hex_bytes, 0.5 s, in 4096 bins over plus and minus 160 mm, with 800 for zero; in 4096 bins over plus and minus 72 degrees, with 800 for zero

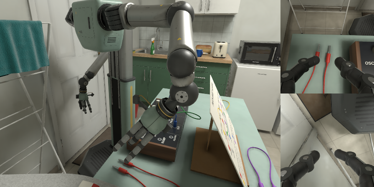R -481 655 1305, -12 99 -5, 69 5 -72, 25, tips 0 -22 145, 23 102 129, 0 20 147, -23 102 129. L -15 350 484, -58 79 21, 39 4 92, 25, tips 0 22 145, 23 -102 129, 0 -21 147, -23 -103 129. Base. Camera 1281, 1 36 93, 100 -1 0

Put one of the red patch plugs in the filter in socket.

7FB803800800800800CCC80080080080080080080080080080080080060880CB5477D8B6834CE2800800800800800800800800800800800800800800800
